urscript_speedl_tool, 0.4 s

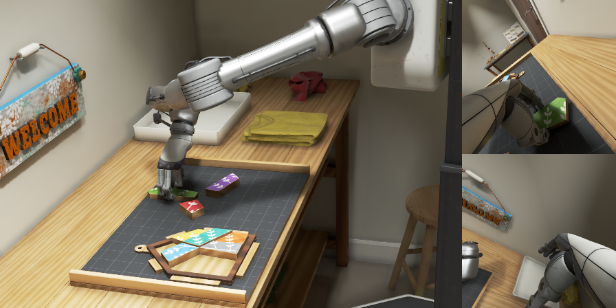R -76 390 2018, 0 100 0, -88 0 47, 104, tips 9 -10 133, 25 112 135, 7 113 135, -11 113 131. L -209 857 1763, 0 100 0, 30 0 95, 39, tips 14 -22 134, 26 -77 135, 7 -78 135, -11 -43 70. Camera 890, -2 40 92, 100 6 0

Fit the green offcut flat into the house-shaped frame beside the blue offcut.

speedl(in_tool([0.000, 0.000, 0.000, 0.00, 0.00, 0.00]), a=5) # right
rq_move(0) # right
set_thumb([0.000, 0.000, 0.000]) # right
set_index([0.000, 0.000, 0.000]) # right
set_middle([0.000, 0.000, 0.000]) # right
set_ring([0.000, 0.000, 0.000]) # right
speedl(in_tool([-0.002, -0.002, -0.062, -0.02, -0.01, 0.00]), a=5) # left
rq_move(199) # left
set_thumb([0.000, -0.010, -0.002]) # left
set_index([0.001, 0.011, -0.001]) # left
set_middle([-0.001, 0.010, -0.003]) # left
set_ring([0.000, 0.001, -0.006]) # left
